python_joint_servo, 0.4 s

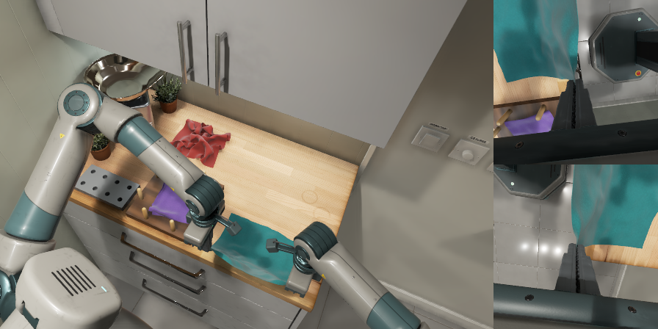R joints 136 68 -114 135 -66 92 -26, 390 -337 147, 0 0 -100, 100 -1 0, 2. L joints 121 6 -96 115 -62 76 14, 392 -78 147, 0 1 -100, -100 1 0, 2. Torso joints 651. Base. Camera 15 -303 1092, 57 20 -79, 41 -91 6
right.servo_j([2.369, 1.182, -1.992, 2.357, -1.144, 1.603, -0.446])
right.gripper.move(0.002)
left.servo_j([2.117, 0.099, -1.670, 2.006, -1.088, 1.328, 0.242])
left.gripper.move(0.002)
torso.move(0.651)
base.move(0.000, 0.000, 0.000)

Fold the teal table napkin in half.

right.servo_j([2.339, 1.156, -1.996, 2.305, -1.165, 1.591, -0.468])
right.gripper.move(0.003)
left.servo_j([2.097, 0.107, -1.681, 1.961, -1.100, 1.348, 0.185])
left.gripper.move(0.003)
